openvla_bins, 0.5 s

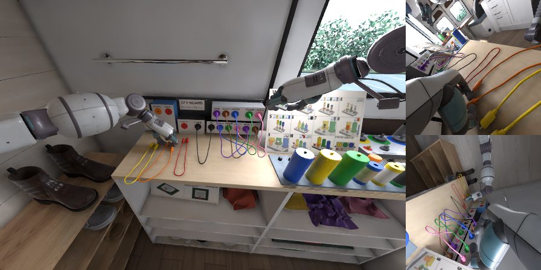R 279 -94 480, 6 26 96, -100 -4 7, 14, tips 24 34 133, 26 82 136, 9 54 93. L -181 54 711, 5 70 71, -98 -11 17, 1, tips 24 -43 132, 27 -73 133, 8 -54 84. Base. Head 0 35. Camera 455, 0 -81 -58

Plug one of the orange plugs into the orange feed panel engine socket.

128 128 128 128 128 128 30 128 128 128 128 128 128 128 128 128 128 125 126 128 128 128 5 128 131 129 128 124 128 128 128 130 128 128 128 128 128
